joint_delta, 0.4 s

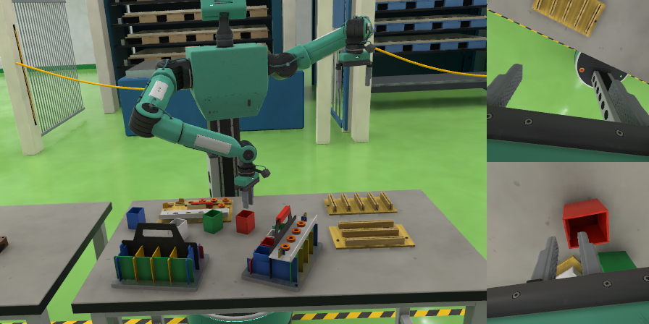R joints 78 20 -113 103 -109 67 44, 468 -29 103, 0 0 -100, 72 -69 0, 26. L joints 15 109 2 125 115 -93 34, 377 439 500, 0 0 -100, 0 -100 0, 110. Torso joints 839. Base. Camera 1919 -369 815, -92 21 -34, 24 97 -5

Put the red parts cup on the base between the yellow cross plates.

R471491488473475481498500 B500500500
